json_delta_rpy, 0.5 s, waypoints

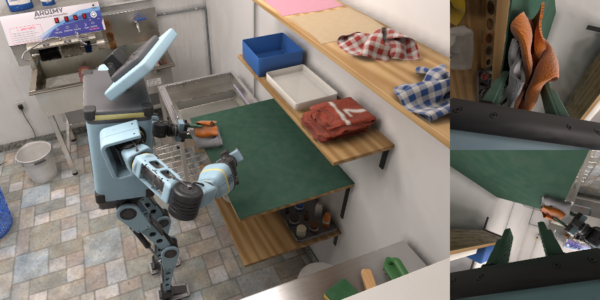R 413 -173 1052, 35 85 -40, -86 12 -50, 45. L 348 207 925, 95 0 -32, 32 1 95, 54. Base. Camera 67 -1358 2092, 20 75 -64, 95 -30 -5

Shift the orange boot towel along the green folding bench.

{"right": {"position": {"x": -0.2, "y": 0.4, "z": -0.5}, "rotation": {"roll": 0.0, "pitch": 0.1, "yaw": 0.0}}, "left": {"position": {"x": -2.1, "y": 0.3, "z": 20.4}, "rotation": {"roll": -0.2, "pitch": -3.1, "yaw": 0.0}, "grip": 0.90}}
